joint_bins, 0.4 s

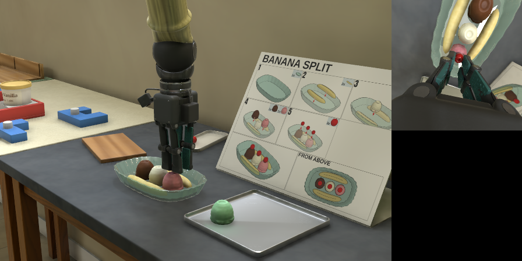R joints 138 5 20 117 -36 -29 119, 639 -90 74, 0 0 -100, 96 27 -1, 18. Torso joints 658. Base. Camera 61 -1048 467, 52 80 -28, 84 -55 -1

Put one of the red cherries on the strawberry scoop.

126 127 127 127 128 130 128 67 128 128 128 128
